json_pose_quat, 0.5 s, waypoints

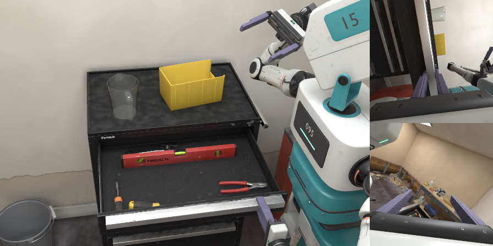R 221 -295 519, 87 49 -7, 47 -78 41, 128. L 239 -32 64, 0 -100 0, 0 0 100, 24. Camera 692 871 1123, -16 -78 -60, -98 18 3
{"right": {"position": [0.221, -0.295, 0.519], "rotation": [0.031, -0.653, -0.331, -0.681], "gripper": 0.128}, "left": {"position": [0.239, -0.032, 0.064], "rotation": [0.707, 0.707, 0.000, 0.000], "gripper": 0.024}}

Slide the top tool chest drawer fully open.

{"right": {"position": [0.221, -0.295, 0.520]}, "left": {"gripper": 0.058}}
